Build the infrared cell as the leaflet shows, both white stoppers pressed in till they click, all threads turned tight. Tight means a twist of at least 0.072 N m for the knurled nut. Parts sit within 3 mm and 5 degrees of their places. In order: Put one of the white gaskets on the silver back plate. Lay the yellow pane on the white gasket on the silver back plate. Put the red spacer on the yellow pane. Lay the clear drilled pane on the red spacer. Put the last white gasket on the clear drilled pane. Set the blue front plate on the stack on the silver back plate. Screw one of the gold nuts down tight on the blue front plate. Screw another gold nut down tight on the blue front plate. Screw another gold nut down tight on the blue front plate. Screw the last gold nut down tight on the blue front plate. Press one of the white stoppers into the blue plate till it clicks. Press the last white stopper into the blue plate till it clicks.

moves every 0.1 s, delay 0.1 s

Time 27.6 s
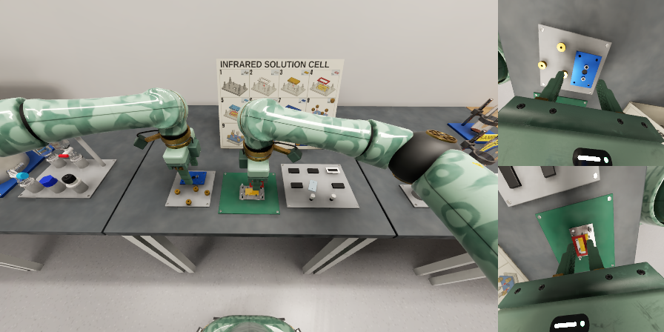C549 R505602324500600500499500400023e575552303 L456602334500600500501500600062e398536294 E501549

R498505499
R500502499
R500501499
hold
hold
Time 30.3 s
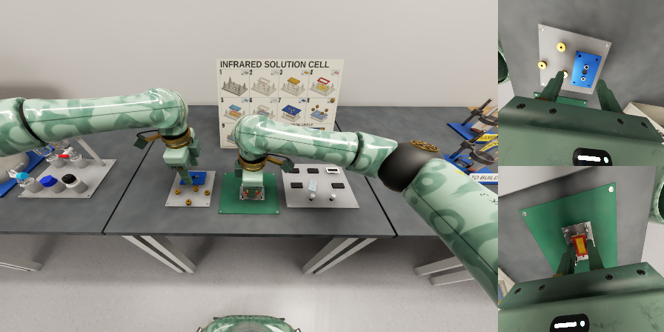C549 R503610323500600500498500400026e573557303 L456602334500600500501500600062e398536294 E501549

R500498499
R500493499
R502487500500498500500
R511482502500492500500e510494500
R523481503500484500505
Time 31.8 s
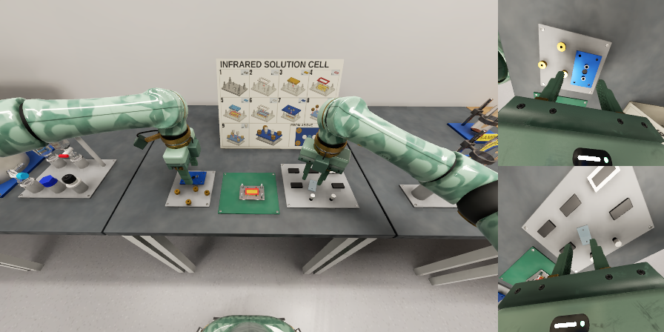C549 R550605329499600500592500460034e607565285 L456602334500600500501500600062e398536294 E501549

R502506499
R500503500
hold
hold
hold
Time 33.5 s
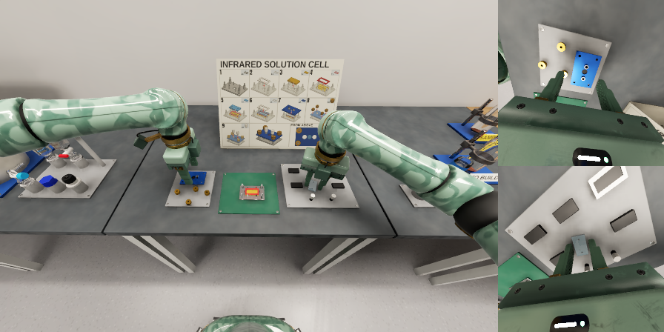C549 R551611329500600500593500464030e607568284 L456602334500600500501500600062e398536294 E501549

hold
R500499499500500500490
hold
hold
hold
R500495500
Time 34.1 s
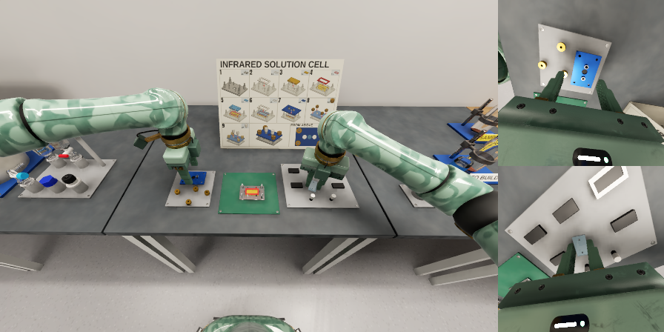C549 R551611329500600500593500464023e607568284 L456602334500600500501500600062e398536294 E501549

R498490500501501500500
R491483498501507500500
R480477497500514500500
R464480496499525501500
R452487494499534501500
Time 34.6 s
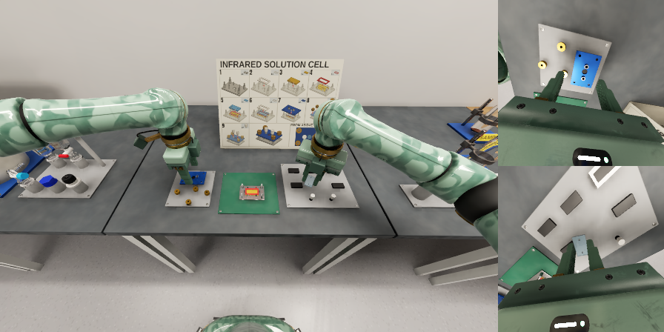C549 R542603328500600500583500444023e603561290 L456602334500600500501500600062e398536294 E501549

R447492493500538501500
R446495492500539501500e463489521
R446499492500540501500e460491519
R448501492500538501500e459491516
R457503494500531501500
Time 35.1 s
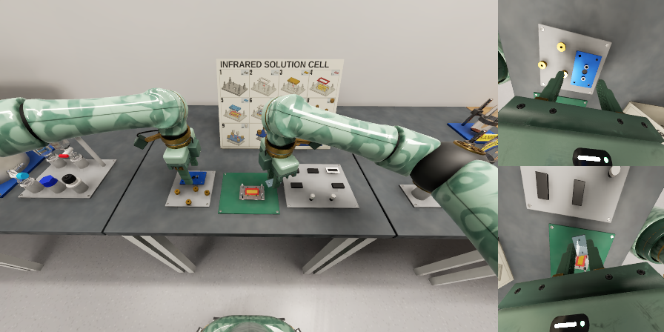C549 R513601324501600500524500403023e582554302 L456602334500600500501500600062e398536294 E501549

R468505495500524501500
R481507497500515501500
R492507499500507501500
R498505499
R500503499
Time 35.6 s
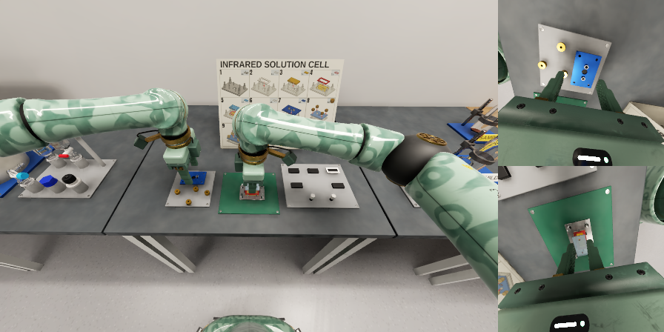C549 R504605323500600500499500400023e574554303 L456602334500600500501500600062e398536294 E501549

hold
hold
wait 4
R500501500
R500503500
R500505499
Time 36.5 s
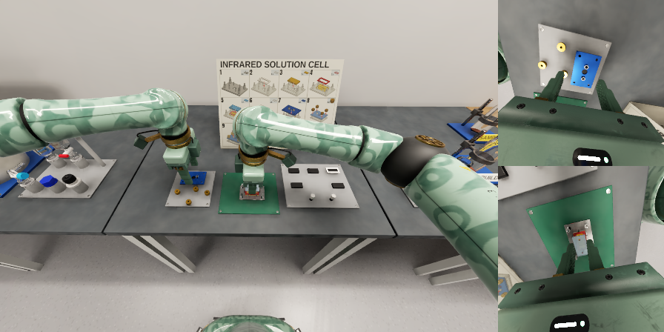C549 R504606323500600500499500400023e574555303 L456602334500600500501500600062e398536294 E501549

R500505499
R500504499
R500504500
R500504500
R500504499
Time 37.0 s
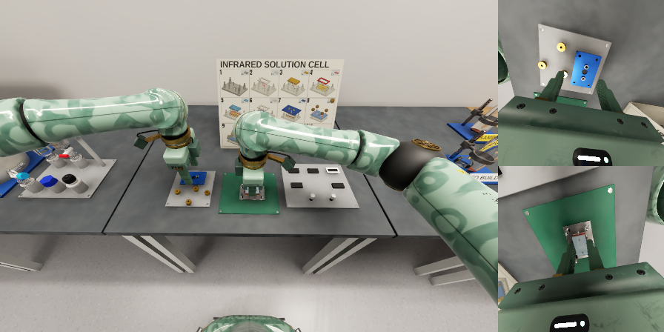C549 R504609323500600500499500400023e574557302 L456602334500600500501500600062e398536294 E501549

R500503499
hold
hold
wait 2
R500499500500500500510
R500499500500500500506
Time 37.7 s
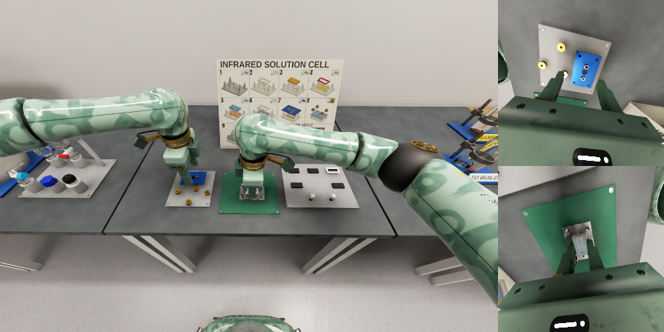C549 R504609323500600500499500400033e574557302 L456602334500600500501500600062e398536294 E501549

hold
hold
R500499499
R500494499
R502488500
R512484503
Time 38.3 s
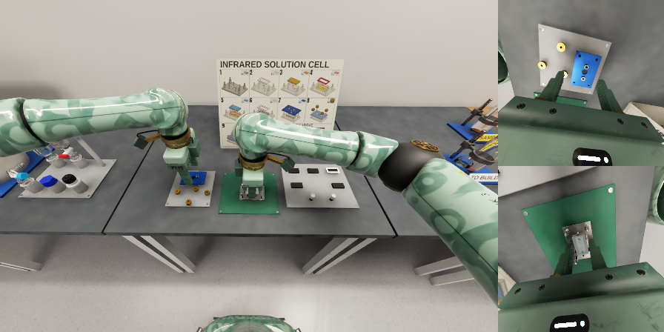C549 R504608323500600500499500400029e574556303 L456602334500600500501500600062e398536294 E501549

R523483507500500500505
R536487511
R546492514e535498491
R550496515500500499500e536501488
R550498515e534501486
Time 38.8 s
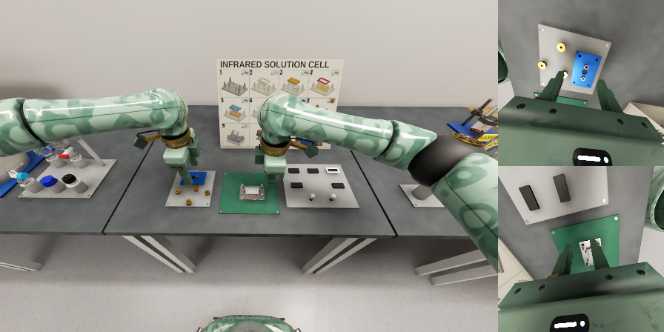C549 R521601328500600500499500400034e590552299 L456602334500600500501500600062e398536294 E501549

R549498514e532501485
R550499514
R551501515
R550501515
R549503514
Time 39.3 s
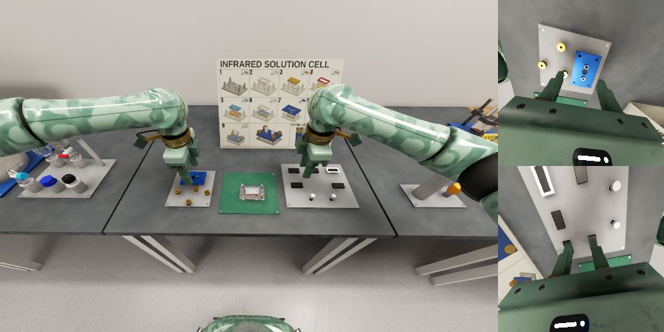C549 R549601337499600499499499400034e606553290 L456602334500600500501500600062e398536294 E501549

R548505514
R540506512501500499500
R529507508
R517508504
R507508501
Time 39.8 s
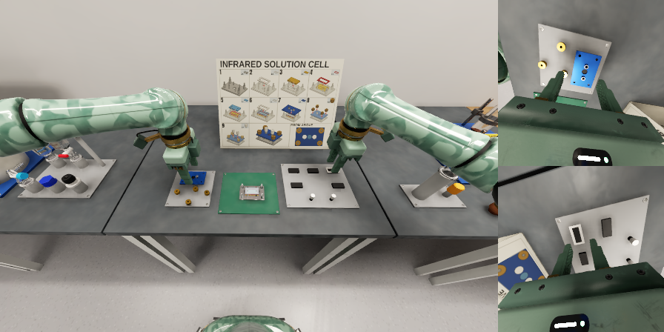C549 R570604344500600500499500400034e613555285 L456602334500600500501500600062e398536294 E501549

R502505501
R500502500
hold
hold
hold
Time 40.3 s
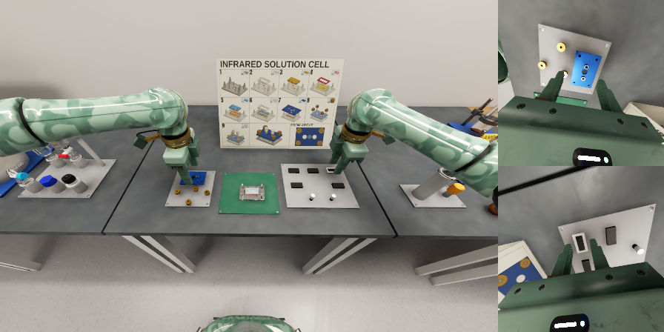C549 R571606344500600500499500400034e613556284 L456602334500600500501500600062e398536294 E501549

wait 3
R500503500
R499506501
R499507501
R500506500
R501504499
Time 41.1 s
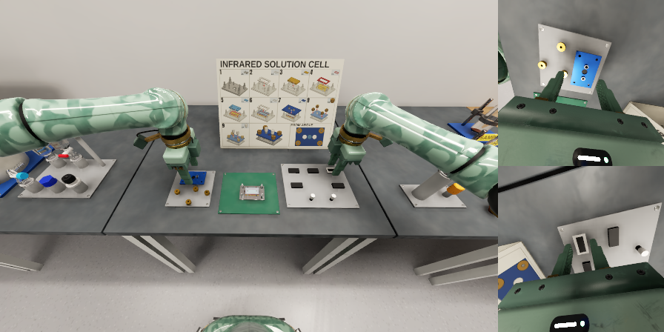C549 R570609345500600500499500400034e612557284 L456602334500600500501500600062e398536294 E501549

hold
hold
R500500500500500500486
hold
hold
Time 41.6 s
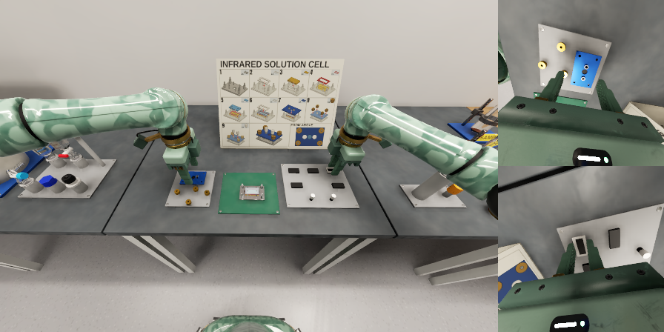C549 R571610345500600500499500400023e612557284 L456602334500600500501500600062e398536294 E501549

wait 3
R498492499
R494485497
R483483494
R471485491
R461488488
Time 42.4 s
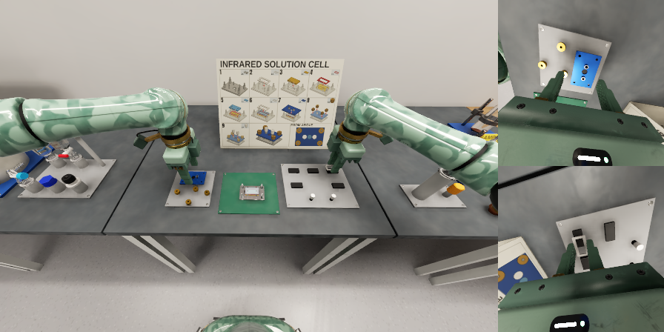C549 R567605343500600500499500400023e612555285 L456602334500600500501500600062e398536294 E501549

R455492486
R453494485
R452495485
R453497485
R452498484500500501500e472501515
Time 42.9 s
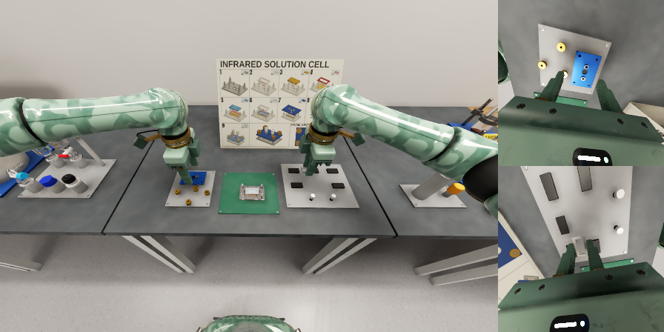C549 R541601335501600500499500400023e599552295 L456602334500600500501500600062e398536294 E501549

R452499484e470502514
R453500485e468500513
R453500485e466500512
R454502485
R462504487500500501500
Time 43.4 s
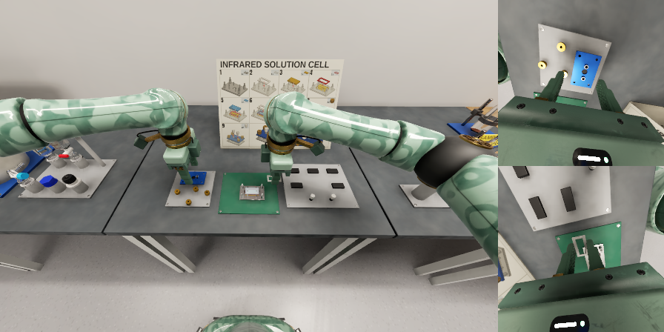C549 R515601326501600500499500400023e581552302 L456602334500600500501500600062e398536294 E501549

R472505490
R484506494
R492506497
R497505499
hold
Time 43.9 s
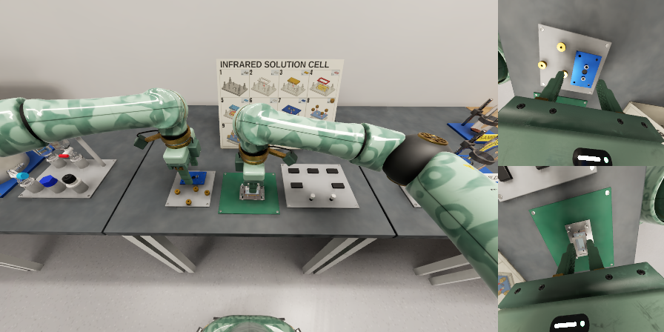C549 R504604323500600500499500400023e574554303 L456602334500600500501500600062e398536294 E501549

hold
R501500499
hold
R500500500
hold
hold
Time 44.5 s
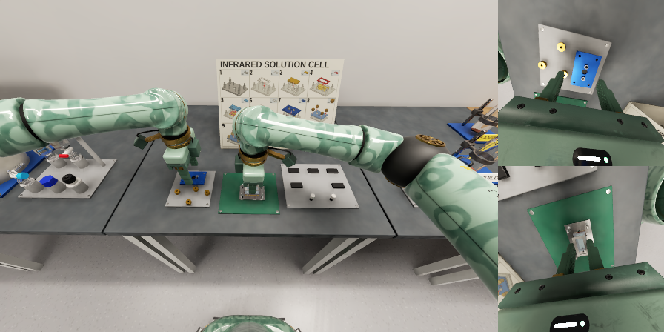C549 R504605323500600500499500400023e574555303 L456602334500600500501500600062e398536294 E501549

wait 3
R500501499
R501503499
R501504499500501500500
R500505499
R500505500
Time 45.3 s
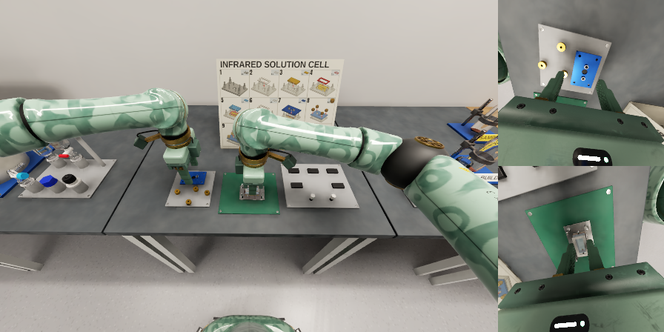C549 R504607323500600500498500400023e574556303 L456602334500600500501500600062e398536294 E501549

R500504500
R500503499
R500502499
hold
hold
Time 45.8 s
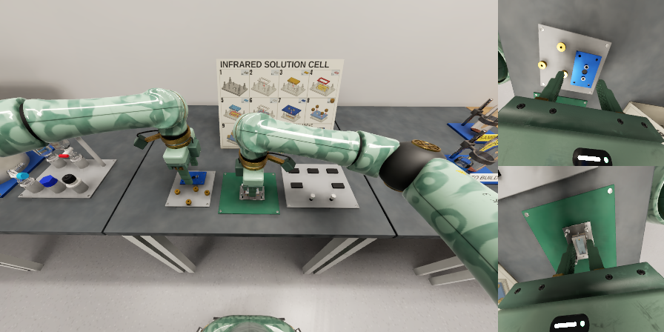C549 R504609323500600500498500400023e574557302 L456602334500600500501500600062e398536294 E501549

hold
R501499500500500500510
R501499500500500500506
hold
R500500499
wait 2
R500498499
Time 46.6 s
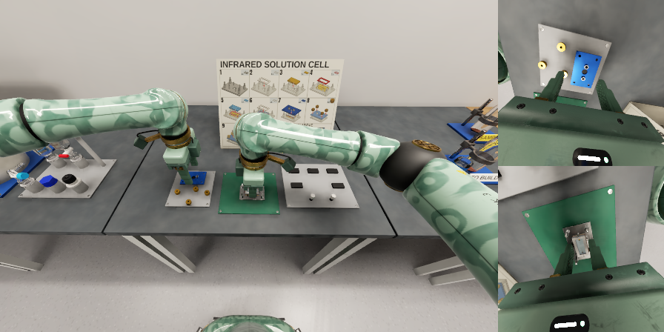C549 R504609323500600500498500400029e574557302 L456602334500600500501500600062e398536294 E501549

R500494500
R502490500
R511486498
R524484497500500500496
R537487496
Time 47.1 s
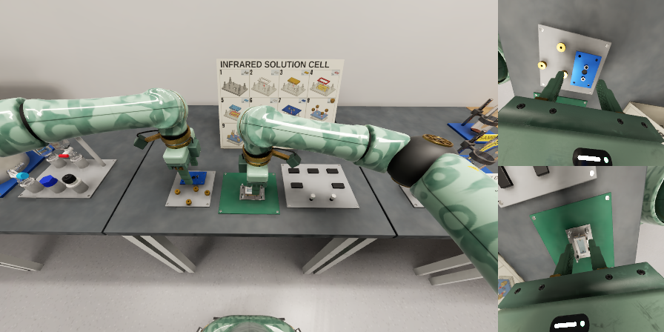C549 R509603322500600500498500400024e580553302 L456602334500600500501500600062e398536294 E501549

R547491496e543497488
R551494495500499500500e545500483
R552496494e544499479
R552497494e543498476
R552498494e540498474
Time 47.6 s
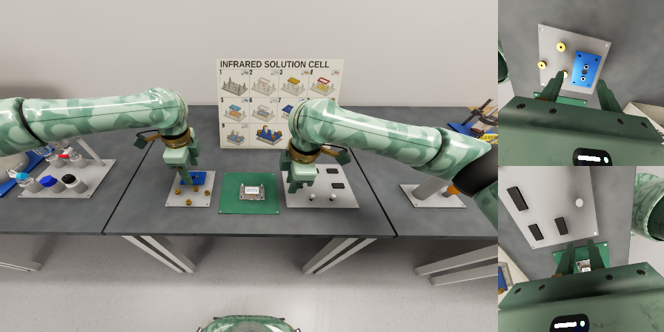C549 R536600320499600501499501400025e604552292 L456602334500600500501500600062e398536294 E501549

R553499494499500499500e538498471
R551498495
R542498495500499499500
R532499496
R521499498500500499500
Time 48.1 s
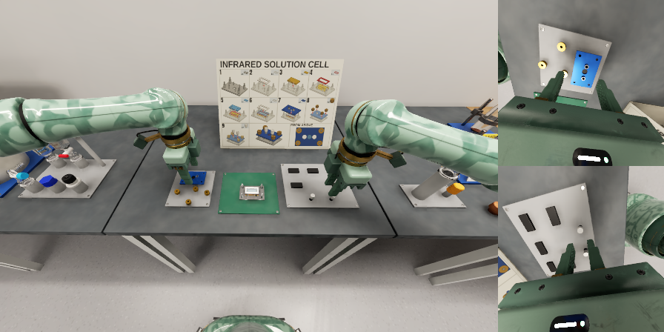C549 R560599318499600500500500400025e621550277 L456602334500600500501500600062e398536294 E501549

R513500499
R507500499
R503500499
hold
hold
hold
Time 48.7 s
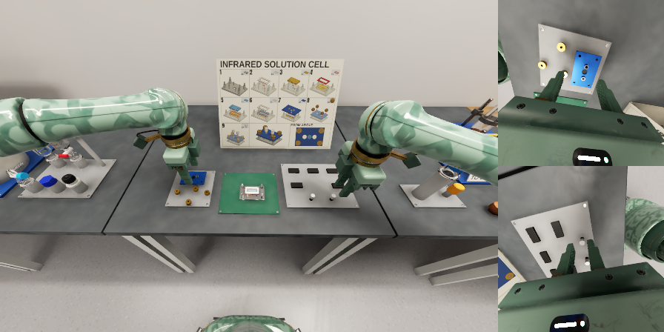C549 R564599317500600500499500400025e623550275 L456602334500600500501500600062e398536294 E501549

hold
R501499500
hold
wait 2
L497503501
L495507503
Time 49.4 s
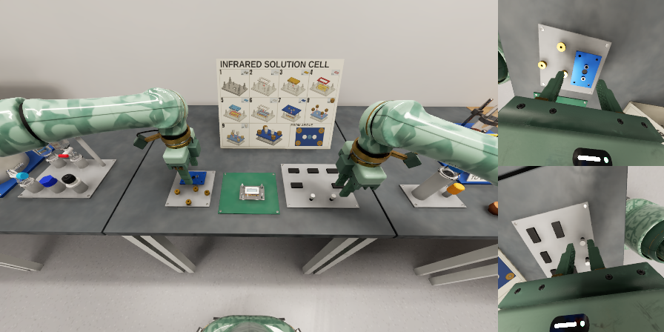C549 R564599317500600500499500400025e623550275 L456602334500600500501500600062e398536294 E501549

L495509503500499500500
L497509502
L498508501
L498508501
L498508501
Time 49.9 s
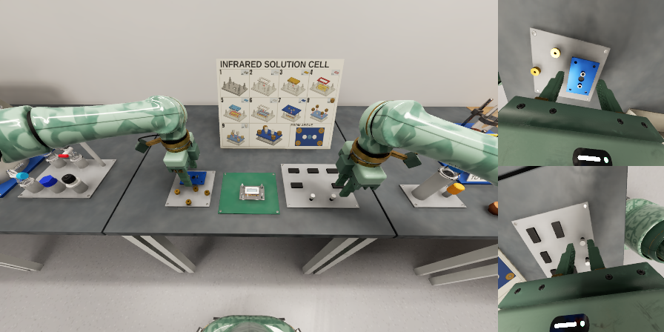C549 R564599317500600500499500400025e623550275 L454607336500600500500500600062e398539294 E501549

L499507500
L500505499
hold
hold
L500500500500500500485
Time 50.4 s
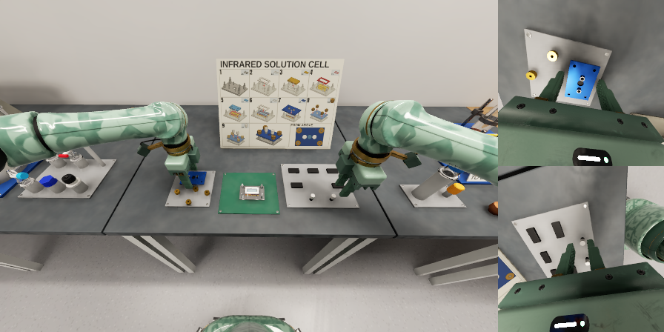C549 R564599317500600500499500400025e623550275 L454610336500600500500500600062e398541294 E501549

hold
hold
hold
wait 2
L501492499
L505484498
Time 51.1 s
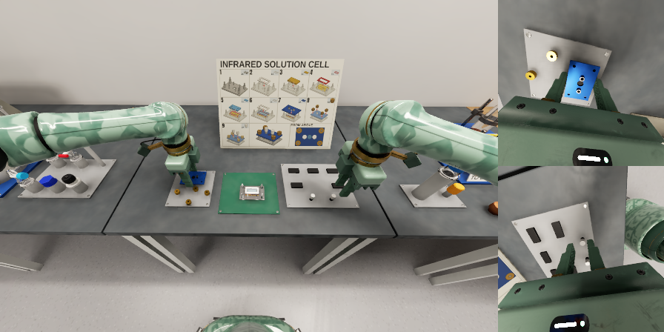C549 R564599317500600500499500400025e623550275 L454609336500600500500500600050e398540294 E501549

L516480495
L528482491
R500500499 L539486489
L546490487
L549493486
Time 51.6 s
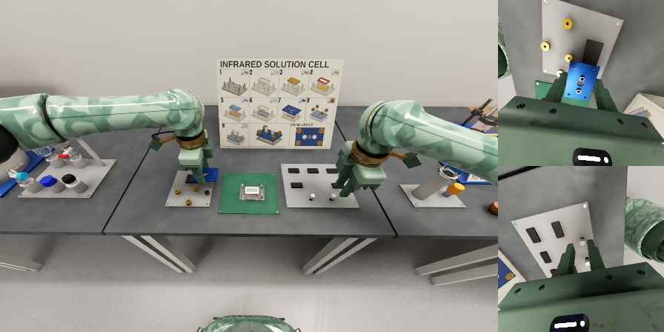C549 R564599317500600500499500400025e623550275 L468601332499600500500500600050e404536298 E501549

L549496485500501499500
L549498485
L548500486
L540502488
L529504491
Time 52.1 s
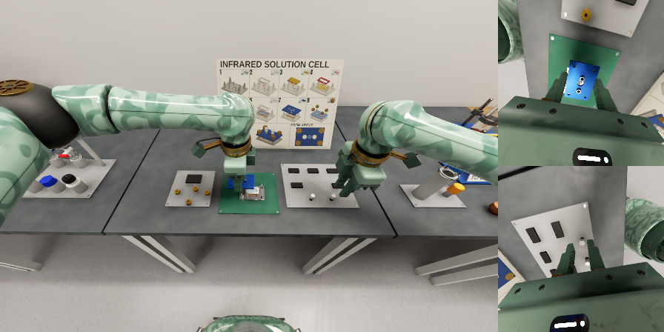C549 R564599317500600500499500400025e623550275 L496600324500600500501500600050e429533306 E501549

L518505495
L509506497
L503504498
L500502499
hold
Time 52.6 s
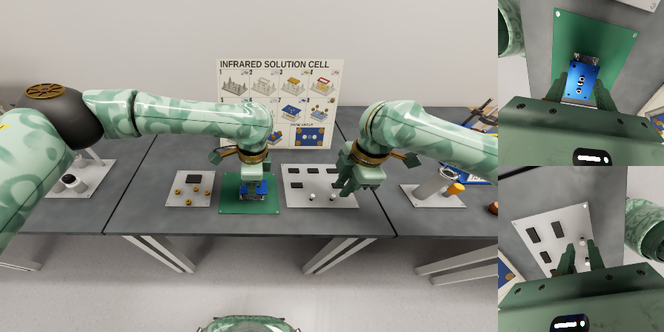C549 R564599317500600500499500400025e623550275 L502603323500600501501499600050e434535307 E501549

hold
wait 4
L499501500
L498502501
L497503502
L497503502
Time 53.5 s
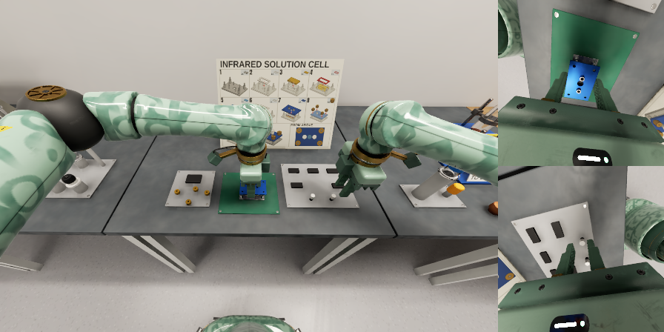C549 R564599317500600500499500400025e623550275 L501604324500600500501500600050e433536307 E501549

L498504501
L499504500
L500504500
L500505500
L500505499
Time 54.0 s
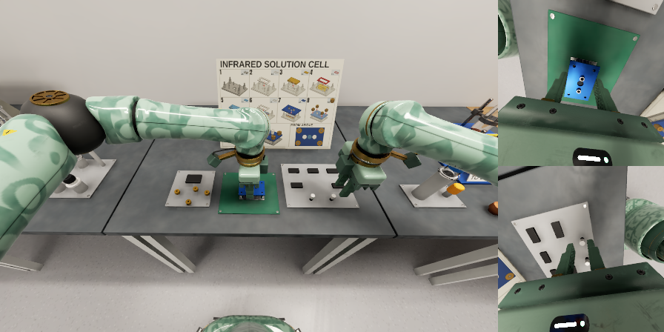C549 R564599317500600500499500400025e623550275 L500607324500600500501500600050e433538307 E501549

L500504499
L500503500
L500503500
hold
hold
L500500499
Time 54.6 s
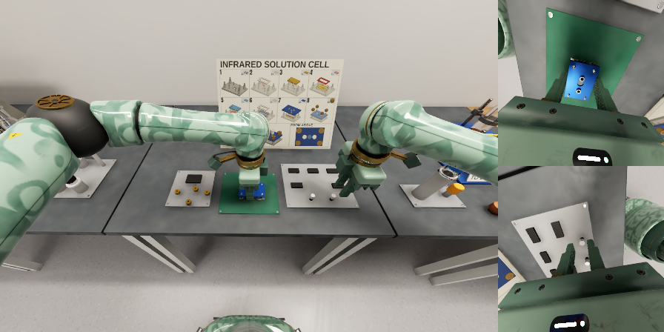C549 R564599317500600500499500400025e623550275 L500608324500600500501500600050e433539307 E501549

L500499499500500500510
L500499500500500500508
L500498500
L500494499
L498489499
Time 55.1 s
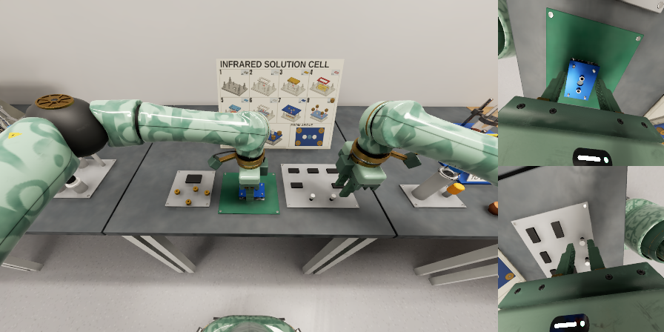C549 R564599317500600500499500400025e623550275 L501607324500600500501500600058e433538307 E501549

L489485499
L479484498499500500467
L466488498
L457494498
L453498497
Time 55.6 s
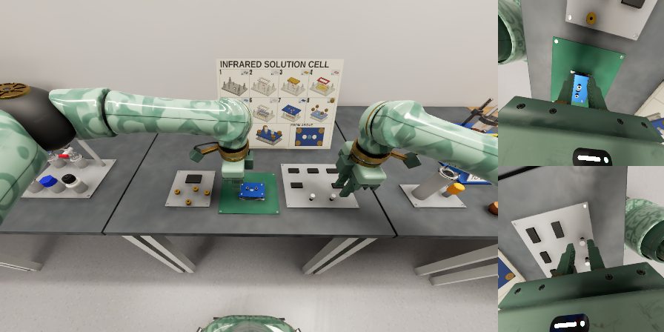C549 R564599317500600500499500400025e623550275 L489601323500600500501500600025e424534305 E501549

L454502497
L462505497500500501500
L472508498
L484509499
L493508499
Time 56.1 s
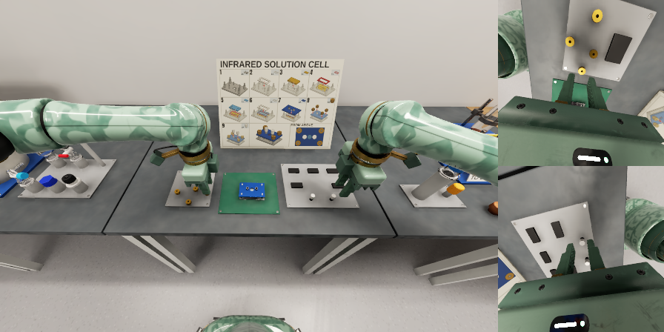C549 R564599317500600500499500400025e624550275 L469604322500600500501500600025e403536297 E501549

L498505500
L500503500
hold
hold
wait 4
L500502500
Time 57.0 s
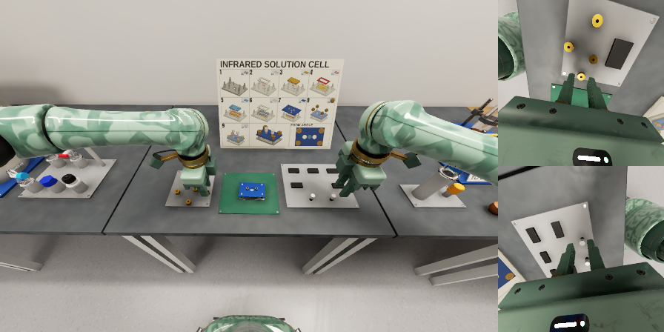C549 R564599317500600500499500400025e623550275 L468606322500600500501500600025e403537297 E501549

L500506500
L500508500
L500508500
L500505499
L500502499
